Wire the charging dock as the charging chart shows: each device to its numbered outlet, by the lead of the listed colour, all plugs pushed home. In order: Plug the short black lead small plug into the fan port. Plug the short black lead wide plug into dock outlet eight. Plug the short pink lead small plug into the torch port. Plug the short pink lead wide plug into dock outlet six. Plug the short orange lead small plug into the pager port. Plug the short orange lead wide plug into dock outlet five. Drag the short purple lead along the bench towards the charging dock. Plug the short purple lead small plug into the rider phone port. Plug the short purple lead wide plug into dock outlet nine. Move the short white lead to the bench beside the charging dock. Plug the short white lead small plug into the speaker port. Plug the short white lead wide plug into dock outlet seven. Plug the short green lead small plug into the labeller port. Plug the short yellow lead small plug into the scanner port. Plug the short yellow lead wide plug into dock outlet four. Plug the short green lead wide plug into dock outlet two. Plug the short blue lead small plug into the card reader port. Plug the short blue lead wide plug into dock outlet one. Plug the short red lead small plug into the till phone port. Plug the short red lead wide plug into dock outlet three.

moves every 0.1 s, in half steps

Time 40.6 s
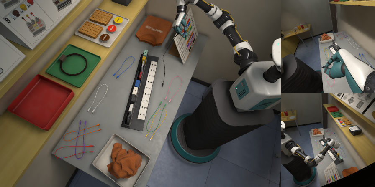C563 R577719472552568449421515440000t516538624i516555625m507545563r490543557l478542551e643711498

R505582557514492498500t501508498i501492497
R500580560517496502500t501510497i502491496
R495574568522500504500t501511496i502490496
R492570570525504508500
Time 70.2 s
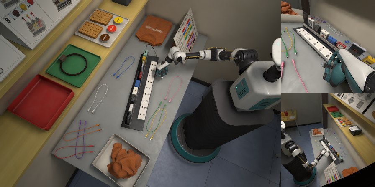C563 R550815452508593464402501481005t518533606i519559608m506545563r490543556l478542551e651771473

R479496458502492499500 B498495484
R478498455500492500500 B498495482
R474498452500492500500 B497494480
R472498446500492500500 B497493478
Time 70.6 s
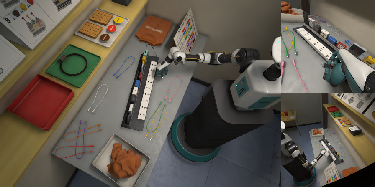C563 R550815452508593464402501481005t518533606i519559608m506545563r490543556l478542551e650777467

R470496445500490500500 B497493476
R469496443500490500500 B497493476
R469496441501490502500 B497493475
R469496441501490502500 B497493476
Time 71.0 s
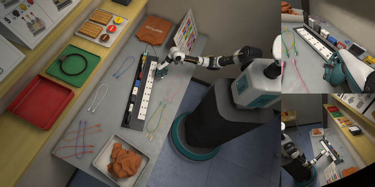C563 R550815452508593464402501481005t518533606i519559608m506545563r490543556l478542551e647781459

R469496444500490500500 B497494476
R468496444500490500500 B497494477
R473496447502492499500 B497494478
R475498450502492499500 B497494479
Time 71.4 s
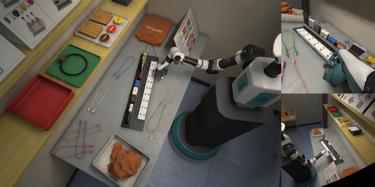C563 R550815452508593464402501481005t518533606i519559608m506545563r490543556l478542551e645783453

R477496455500492500500 B498494481
R479496461500492500500 B498495483
R482496467 B498496486
R486498471500496500500 B498497488
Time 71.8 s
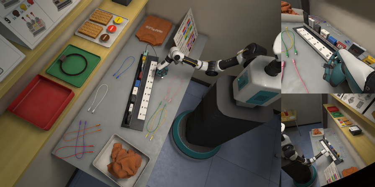C563 R551815452508593464402501481005t518533606i519559608m506545563r490543556l478542551e644783449

R490496478501496502500 B499497491
R494496485 B500498494
hold
R500498496
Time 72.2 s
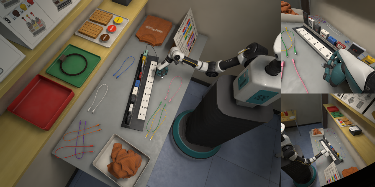C563 R551815452508593465402501481005t518533606i519559608m506545563r490543556l478542551e644783448

hold
hold
hold
hold
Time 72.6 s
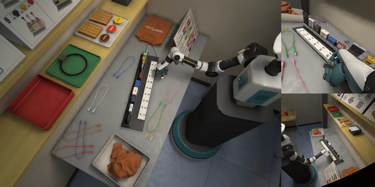C563 R550815452508593465402501481005t518533606i519559608m506545563r490543556l478542551e643783448

R497488502507486512500
R491480508516472523500
R487474513522462533500
R484474516527458537500
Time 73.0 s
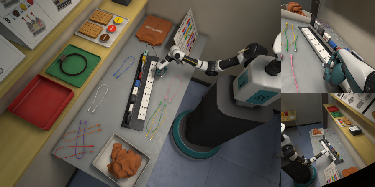C563 R548812454498597476408488462005t519533606i519559608m506545563r490543556l478542551e643782449

R484476519529456541500
R481478519531456544500
R482482520533458543500
R482484520534460545500
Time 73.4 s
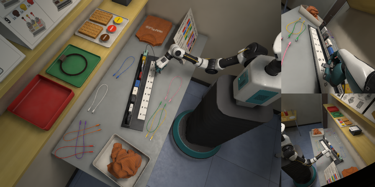C563 R543808460474596493429476433005t519533606i519559608m506545563r490543556l478542551e644781453

R481484523535460547500
R482488525535462547500
R480488526535466547500
R480490526538468547500
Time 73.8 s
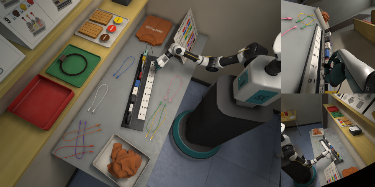C563 R538806465445583505457476413005t519533606i519559608m506545563r490543556l478542551e646780457

R477490528540472551500
R477494528540474551500
R475500529536480548500
R476506526534486545500
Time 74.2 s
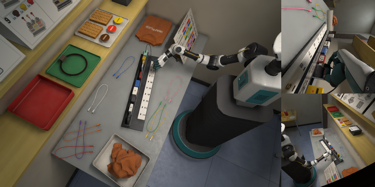C563 R532805472419558512478490403005t519533606i519559608m506545563r490543556l478542551e648780461

R479508524527492537500
R484508519522494529500
R490502511513498518500
hold
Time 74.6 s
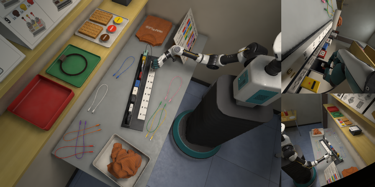C563 R528806476410541516482499402005t519533606i519559608m506545563r490543556l478542551e648779462

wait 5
R502496496
hold
hold
hold
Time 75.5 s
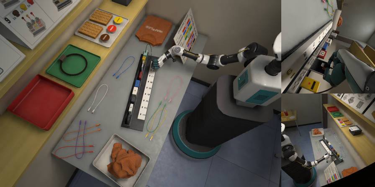C563 R528806475410541516482499402005t519533606i519559608m506545563r490543556l478542551e648779462

R502516496
R502536496
R503552498502500499500
R502548499
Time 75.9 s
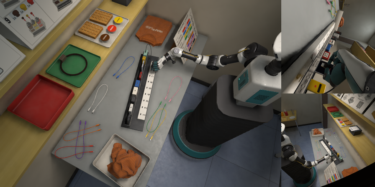C563 R529814475410541516482499402005t519533606i519559608m506545563r490543556l478542551e648779461

R503544498
R503534498502500499500
R503518498
hold
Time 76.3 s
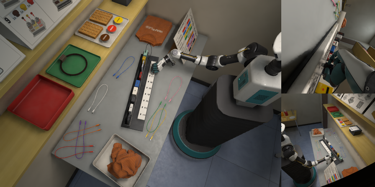C563 R529820475411542517482500402005t519533606i519559608m506545563r490543556l478542551e646779460

hold
R501496497
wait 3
R501500497499500503500
R503504498500500507500
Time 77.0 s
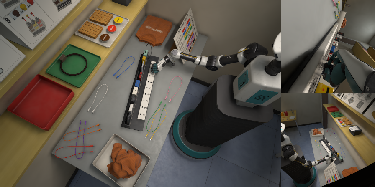C563 R529820475410541517482500402005t519533606i519559608m506545563r490543556l478542551e646779460

R503506498
R502504499
R499500498
R496500498
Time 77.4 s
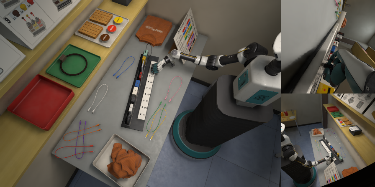C563 R529822475409539517482499402005t519533606i519559608m506545563r490543556l478542551e646779460

R499500498
R501502497
R503504498
R502506496
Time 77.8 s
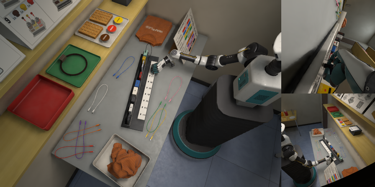C563 R528822475409539517482499402005t518533606i519559608m506545563r490543556l478542551e645779460

hold
hold
hold
R506502499496500512500t502509496i502488494
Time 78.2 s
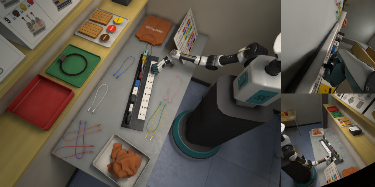C563 R528823475409539517482499402005t518533606i519559608m506545563r490543556l478542551e645779460

R509502499492502521500
R509506499492512519500
R504508500493520509500
R503510498495508503500
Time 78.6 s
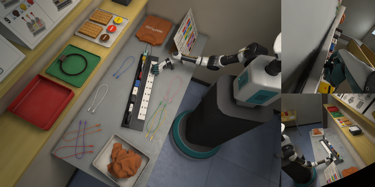C563 R529823475407530522474491404005t517533606i520559609m506545563r490543556l478542551e648780460

R503510501498488501500
R502510503500474500500
R502510503500474500500
R501508502497494499500
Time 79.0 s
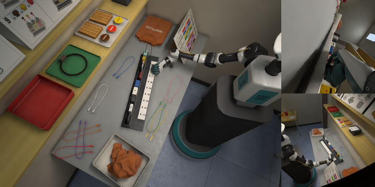C563 R529824475405529508489491401005t517533606i520559609m506545563r490543556l478542551e642775464

R502508499496514500500
R505510497496518500500
R506510499496510500500t503510495
R502508499
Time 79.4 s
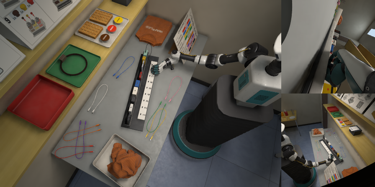C563 R530825475406529516480487403005t518533607i520559609m506545563r490543556l478542551e644777463

hold
R500504500
hold
hold
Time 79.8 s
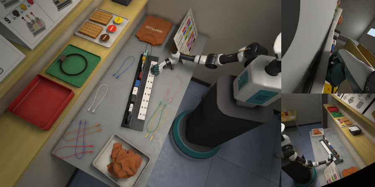C563 R529825475406529516480487403004t518533606i520559609m506545563r490543556l478542551e644777463

R502500499t502505498i500494497
R502498499t499500500i500499500
R502496499t500498500i500502500
Rt500495500i500505500
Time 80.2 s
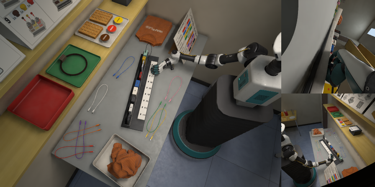C563 R529825475406529516480487403006t518532606i520560609m506545563r490543556l478542551e645777463

R500494500t500491501i499510499m500499503r500499502l500499501
Rt500491501i498508499m500499506r500498504l501497503
Rt500493501i498504499r500499503l501498505
Rt500496499m500500506r500499506
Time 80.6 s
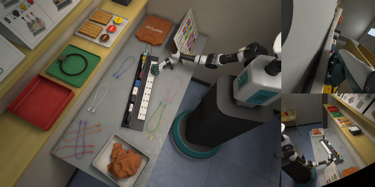C563 R529825476406529516480487403019t517522607i518568608m506544568r490541560l479539555e645777463

Rt500498499m500500505l500500502
Rt500500499m500499505r500499505l500500502
Rr500500502
R501494497501500495500t500502499r500500502l500500502
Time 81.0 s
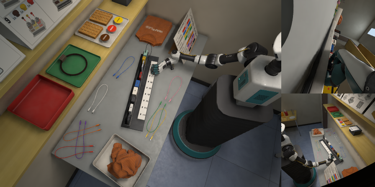C563 R529825476406530516480487403019t517522606i517568608m506543574r490540565l478539557e645777463

R500488496501498483500
R500482496503498475500t500502500l500500502
R498478497504500472500t500503501
R498480497504500472500
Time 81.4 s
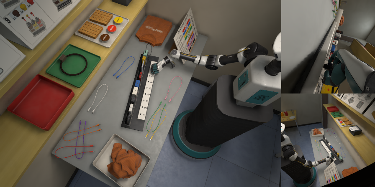C563 R529823475412545516479493403016t517525606i517568608m506543574r490540566l478539559e645778461

R498480497504500472500l501500501
R497482499504500472500
R497482499503500475500
R497484499502500480500
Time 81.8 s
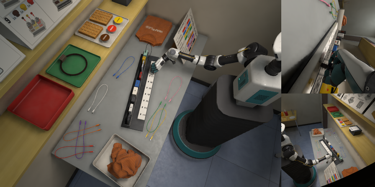C563 R529821476421559517478499402015t517526607i517568608m506543574r490540566l479539560e641778459

hold
hold
hold
R502496496
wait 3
R499498498t500504500i500495500
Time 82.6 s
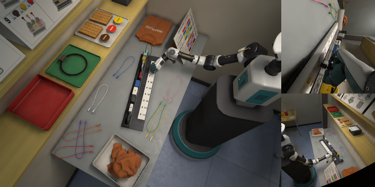C563 R529821475423562517478500402015t517526607i517568608m506543574r490540566l479539560e640777459

R497500499
Ri500495500
Rt501502500i501495500
R501496497t501502500i501495500
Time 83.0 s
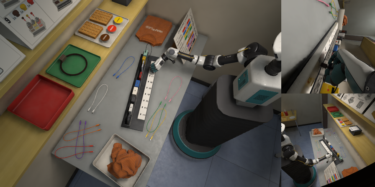C563 R528821476423562517478500402008t517530607i518562608m506543574r490540566l479539560e639777459

Rt500498500i500495500
Rt499496500i500495500
Ri500495500
Rt500498500i501495500
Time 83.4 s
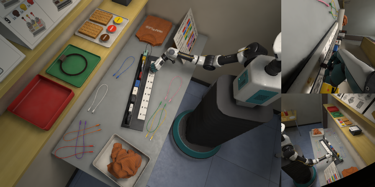C563 R528821476423562517478500402008t517528607i518557608m506543574r490540566l479539560e639777459

Rt500502499i500499499
Rt501506498i501497497m500500498r500500498l500500498
Rt501508497i501495495m500500497r500500497l500500497
Rt501508497i501493496m500500497l501500497
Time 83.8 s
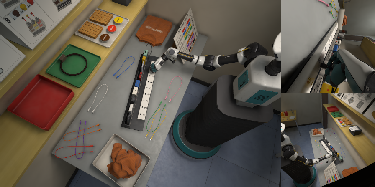C563 R528821476423561517478500402004t517531606i519557608m506543572r490540564l479539558e639777459

Rt500505498i501493496m500500497r500500497l501501497
Rt501504497i502492495m500500497r500500497
Rt501505496i502491494m500500497l500500498
Rm500500497r500500497l500500498
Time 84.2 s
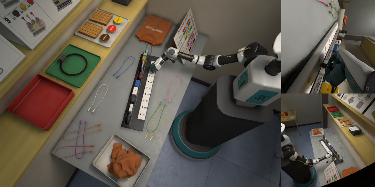C563 R528821476423561517478500402003t518533606i519558608m507543569r490540561l479540555e639777459

R502500496i502490494m500500497l500500498
R502504496m500500497r500501497l500501498
R501508497m500500497l500501498
R501512497m500501498
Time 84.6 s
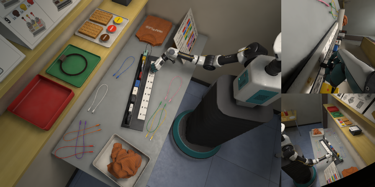C563 R528821476423561517479500402003t518533606i519558609m507543565r490541558l479540552e639776459

R502512496m500501498r499501498
R503512498m500501499l500501499
R502512499
hold
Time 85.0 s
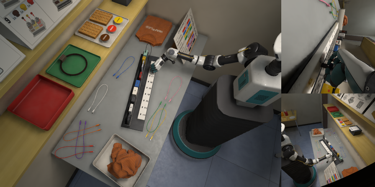C563 R528822475423561517479500402004t517533606i520559609m507544563r490542556l478542551e639776458

hold
hold
R503504498
R504498500
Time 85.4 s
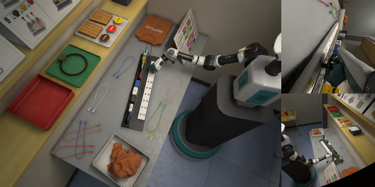C563 R528822475423561517478500402004t517533606i520559609m507544563r490542556l478542551e639776458

R502494499
R500492500
hold
hold
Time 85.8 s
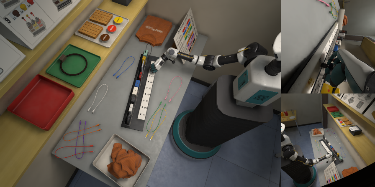C563 R528822476423562517478500402004t518533607i520558608m507544563r490542556l478542551e639777458

R502494499
hold
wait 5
R502496499
hold
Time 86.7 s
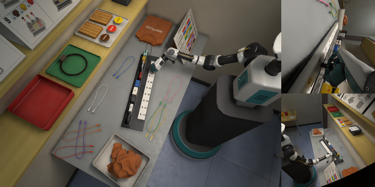C563 R528821476423562517478500402004t519533607i520558608m507544563r490542556l478542551e639777459

hold
Rt500503498i500494497r500501500
Rt499500500i500499500r500500499
Rt500498500i500502500r500499500
R502496499t500495500i500505500r500499500
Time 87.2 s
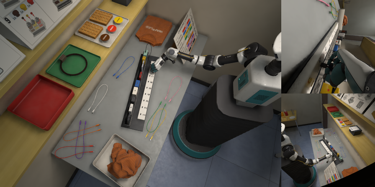C563 R528821476423561517478500402006t518532607i519559609m507544563r490541556l478542551e639777459

Rt499490500i499513499m500499503r500499502l500499501
Rt499493500i498512499m500500506r500499503l501497503
Ri498507499m500498507r500499507l501498505
Rm500500506l500499503
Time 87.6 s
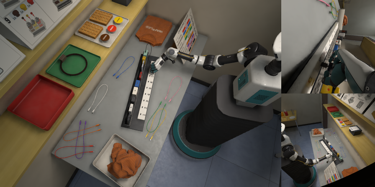C563 R528821476423561517478500402019t517524607i517571608m507543569r490540561l479539555e639776459

R502494496i499499500m500500505l500500502
Rr500500502l500500502
R503494498m500500502r500500502
Rm500500501r500500502
Rr500500502l501500502
R501496497
hold
